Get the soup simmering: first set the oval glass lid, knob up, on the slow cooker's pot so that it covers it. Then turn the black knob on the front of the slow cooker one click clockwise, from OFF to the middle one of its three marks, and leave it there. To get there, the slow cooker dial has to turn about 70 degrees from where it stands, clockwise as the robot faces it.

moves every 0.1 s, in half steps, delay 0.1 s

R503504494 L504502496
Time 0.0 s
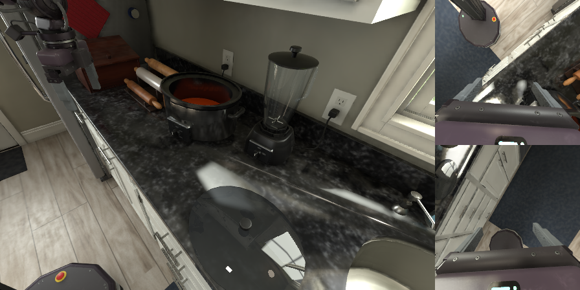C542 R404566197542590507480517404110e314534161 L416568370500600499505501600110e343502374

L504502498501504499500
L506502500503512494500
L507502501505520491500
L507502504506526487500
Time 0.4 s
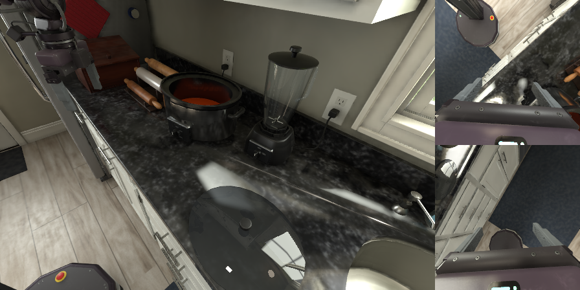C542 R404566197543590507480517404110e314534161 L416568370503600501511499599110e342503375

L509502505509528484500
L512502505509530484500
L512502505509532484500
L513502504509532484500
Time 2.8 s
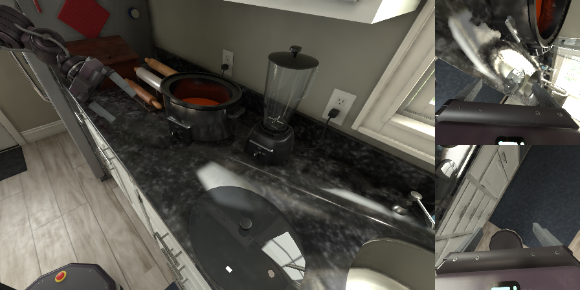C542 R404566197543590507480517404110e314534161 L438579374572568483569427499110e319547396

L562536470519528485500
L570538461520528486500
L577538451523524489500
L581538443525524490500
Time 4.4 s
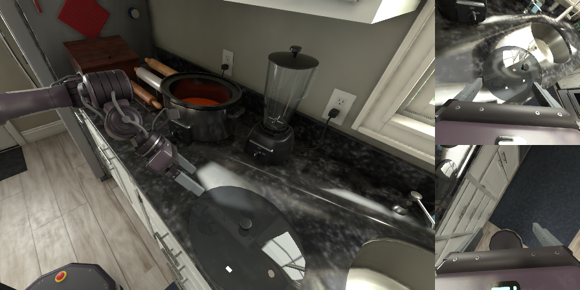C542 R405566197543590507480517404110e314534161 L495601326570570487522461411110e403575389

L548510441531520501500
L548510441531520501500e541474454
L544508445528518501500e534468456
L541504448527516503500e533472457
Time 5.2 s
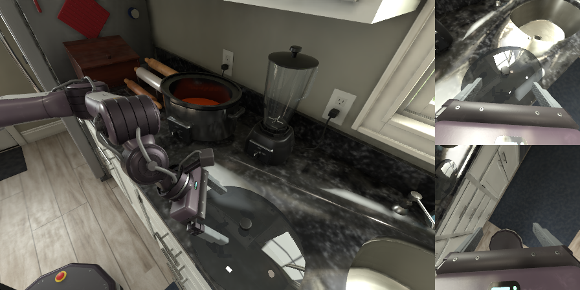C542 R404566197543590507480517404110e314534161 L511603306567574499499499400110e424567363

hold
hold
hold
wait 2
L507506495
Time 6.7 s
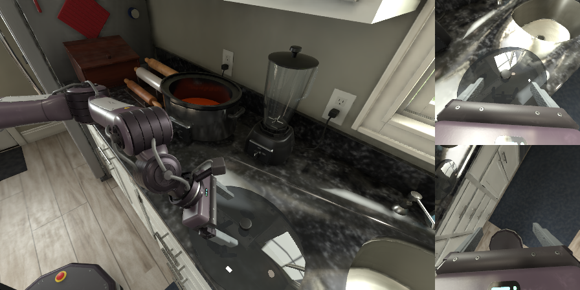C542 R404566197543590507480517404110e314534161 L517609307567574502502501400096e426568359

L536542502500498500500
L530532500
L524524497
L514516499
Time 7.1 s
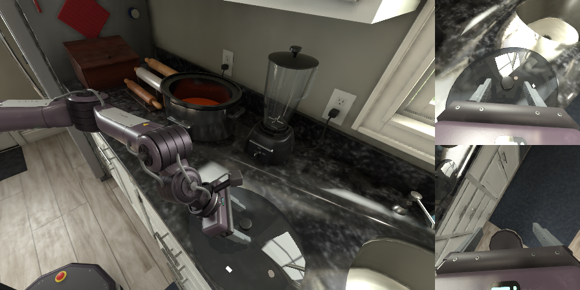C542 R404566197543590507480517404110e314534161 L525618308567575503505500400070e427571355

hold
hold
L503504497500500500460
L505504497500500500460
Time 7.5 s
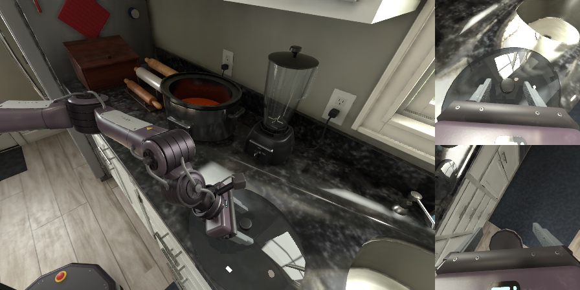C542 R404566197543590507480517404110e314534161 L526619308567574503505500400070e427571355

L505504497500500500460
hold
hold
L501502499500500500460
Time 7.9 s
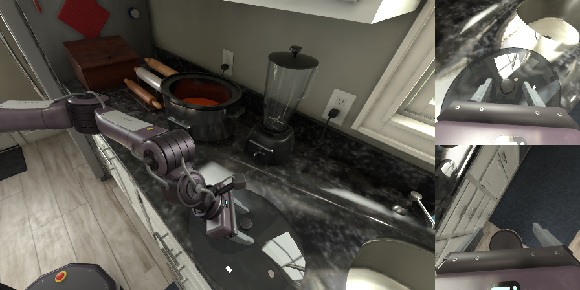C542 R404566197543590507480517404110e314534161 L526619308567574503505500400060e427572355

L503502497500500500460
L503504497500500500468
hold
hold
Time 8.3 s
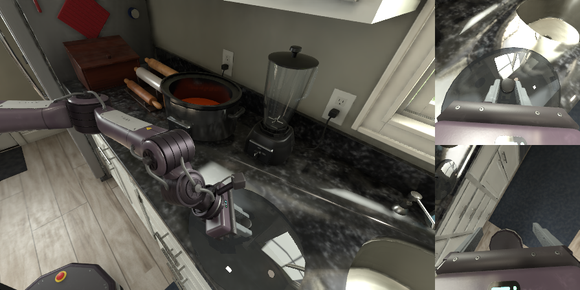C542 R404566197543590507480517404110e314534161 L526619308567574503505500400032e427572355

hold
hold
R501500496e495494503 L504502498e494496516
R501492496e495486503 L504494498e494488516
R503482497e496476502 L504482498e494478516
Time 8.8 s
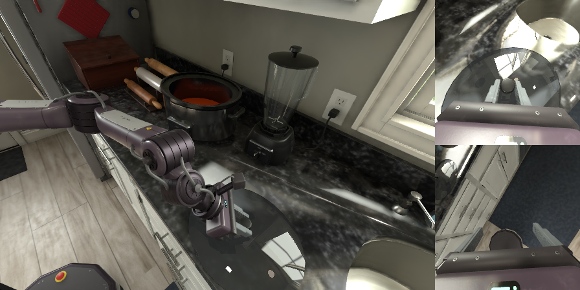C542 R404565197542590507480517404110e314534161 L526619308567574503505500400031e427571355

R503474497e497466503 L504466496500500500500e494468516
R501464496e496458504 L501454496e494460519
R501454496e496452507 L501446496e494454519
R501452496e496450507 L503446497e494454519
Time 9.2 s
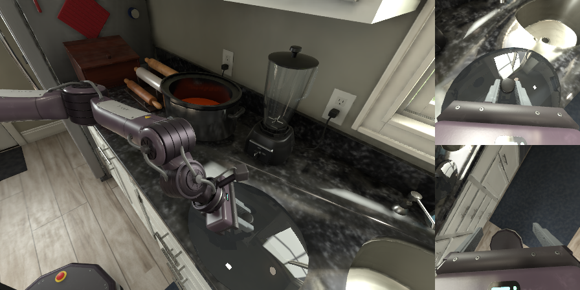C542 R405557197542590507480517404110e314528161 L526612308566575503505500400031e427565355

R501456496e495452506 L503452497e494456519
R501462496e496454504 L503458497e493458520
R503460497e496454504 L503456497e493458520
R504462496e497456503 L503460497e493460520
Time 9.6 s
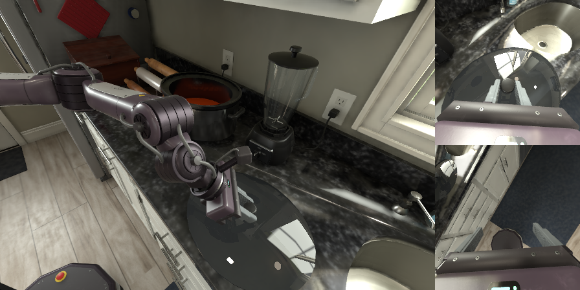C542 R404547197542590507480517404110e313517162 L526601308567575503505500400031e427555354

R501462496e496458504 L503460497e493460520
R501464496e496460504 L503462497e493462520
R501466496e496460504 L503464497e493464520
R503466494e496458504 L503462497e493462520
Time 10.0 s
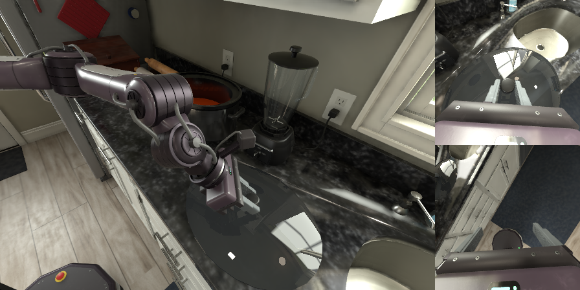C542 R404538197542590507480517404110e313508162 L526592308567575503505500400031e427546354

R504462496e496458504 L503460497e493460520
R503464497e497460503 L503462497e493462520
R501466496e496460502 L503464497e493464520
R501464496e495458503 L504460496e493460520
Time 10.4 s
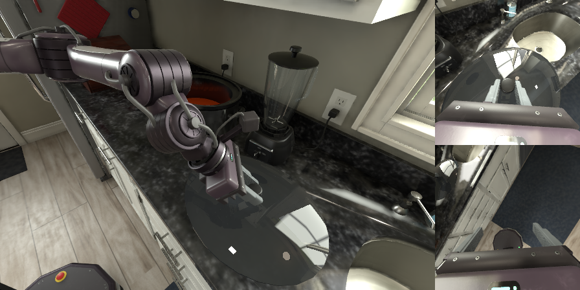C542 R405529197542590507480517404110e314500162 L526583308567575503505500400031e427537354

R501462496e496456504 L503458497e493458520
R501462496e496456504 L503460497e493460523
R503462494e496456504 L503458497e493460523
R504464496e497458503 L503462497e491460522
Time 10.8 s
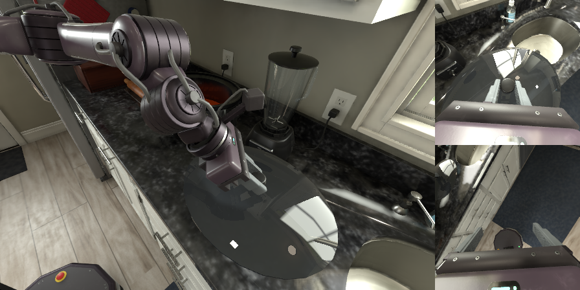C542 R404520197542590507480517404110e313491162 L526574308567574503505500400031e427528354

R503472497e497464500 L503468497e491464522
R501484496e496474499 L503480497e491474522
R503494494e496488502
hold
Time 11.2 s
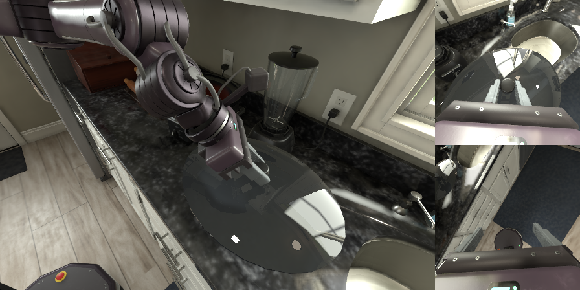C542 R404515197542590507480517404110e314483161 L526568308567575503505500400031e427520354

hold
L505496497
hold
L503498497
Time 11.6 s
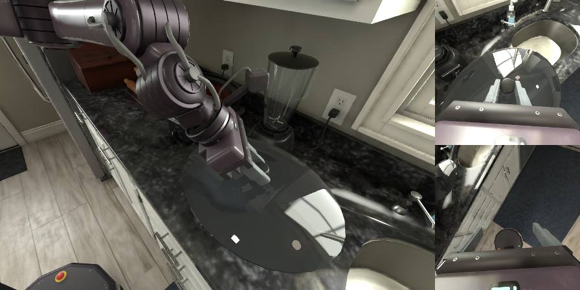C542 R405515197542590507480517404110e314483161 L526569308567575503505500400031e427520354

L496494513
R501502496 L488492535500498500500
L478490564500496500500
L471488584500496500500
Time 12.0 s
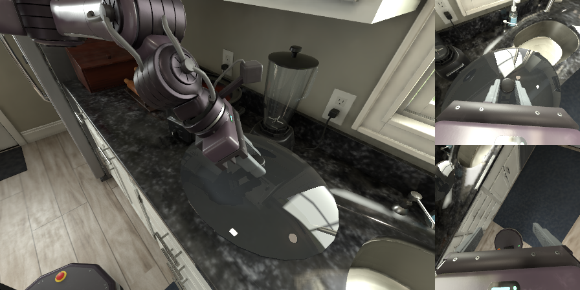C542 R405515197542590507480517404110e314483161 L524567313567575504505500400031e426520358

L467484594500496500500
L465484595500496500500
L465488595500496500500
L465492595501496499500
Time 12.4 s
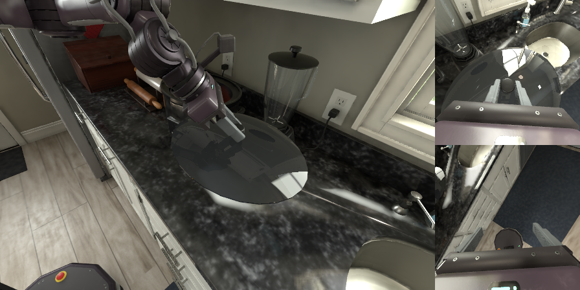C542 R404514198542590507480517404110e314483161 L516564335566575505508500400031e417520374

L464494597501496499500
L464496597500494500500
L466498598500494500500
L467502599501494501500
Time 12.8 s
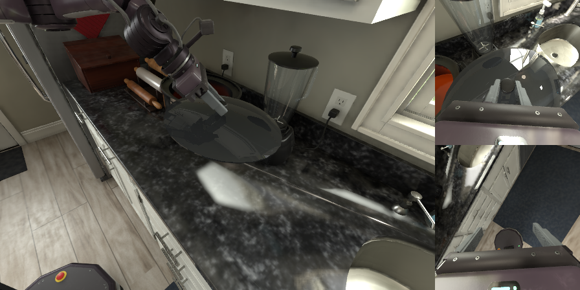C542 R404514197543590507480517404110e314483161 L508563357567574508512500401031e404520389

L470502599500494500500
L473502599500494500500
L477504600501494499500
L479504602501494499500
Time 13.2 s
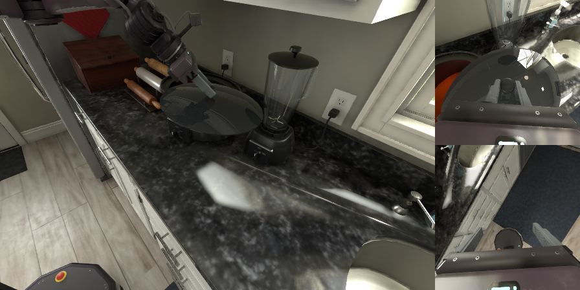C542 R404514197542590507480517404110e314483161 L501564380566574510516500401031e391518398

L479506602501494501500
L480504600501494501500
L480508600500494500500
L481508599500494500500
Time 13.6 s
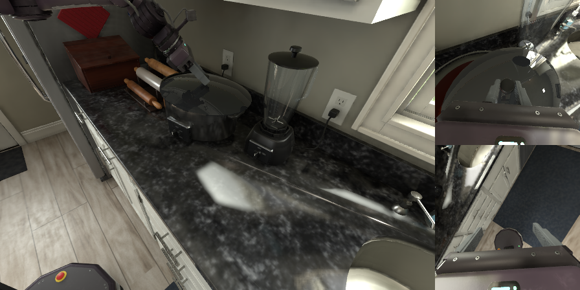C542 R404514197542590507480517404110e314483161 L496565403565575513519500402031e381517403

L482508589501494499500
L484512574
L489512557
L494508540500498500500
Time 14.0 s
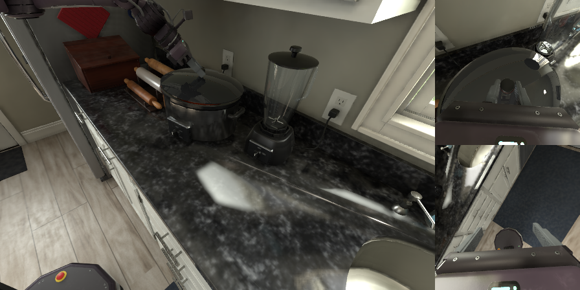C542 R404514198542590507480517404110e314483161 L492568422565574515522500403031e375516405

L497506519
hold
hold
hold
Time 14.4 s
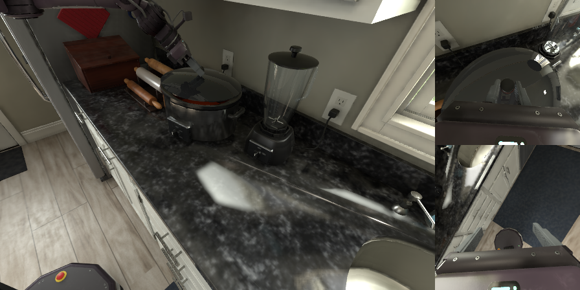C542 R404515197542590507480517404110e314483161 L491569427565574516523500403031e374516405

hold
hold
L501498499
L501496499
hold
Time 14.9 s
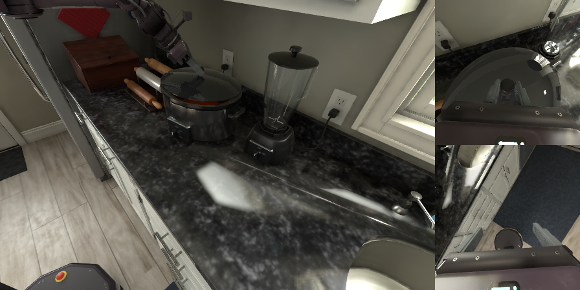C542 R404514197542590507480517404110e314483161 L491569427565574516523500403031e374516405

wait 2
L501500496
L501506496
L500510494500498500500
L500510494
